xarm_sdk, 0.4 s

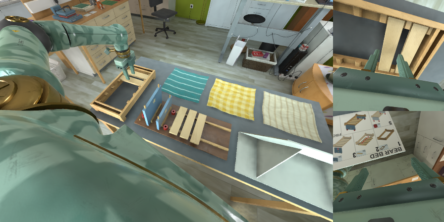R 478 -427 385, -20 -28 -94, 32 -93 20, 110. L 413 548 92, 0 0 -100, 97 24 0, 45. Base. Head 37 56. Camera 97 43 544, 44 34 -83, 60 -80 0
right.set_servo_cartesian([478.1, -426.9, 385.1, 167.7, 15.7, 15.6])
right.set_gripper_position(850)
left.set_servo_cartesian([412.8, 547.6, 92.5, -179.9, -0.1, 103.9])
left.set_gripper_position(346)
base.move(0.0, 0.0, 0.0)
head.move(37.2, 56.2)

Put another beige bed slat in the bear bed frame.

right.set_servo_cartesian([478.3, -426.8, 385.0, 167.8, 15.7, 15.6])
left.set_servo_cartesian([413.8, 544.9, 100.0, -180.0, 0.3, 103.9])
base.move(0.1, 0.2, 0.0)
